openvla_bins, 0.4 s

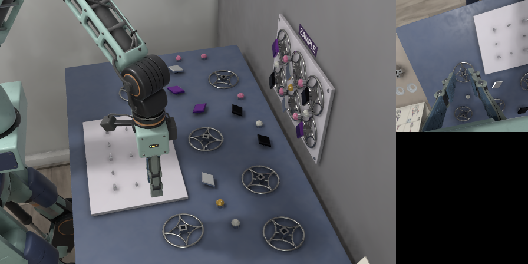R -95 107 1108, 0 74 67, -22 -66 72, 33. Base. Camera 1010, -1 -74 -67

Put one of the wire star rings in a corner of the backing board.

166 180 184 128 127 128 60 128 128 128
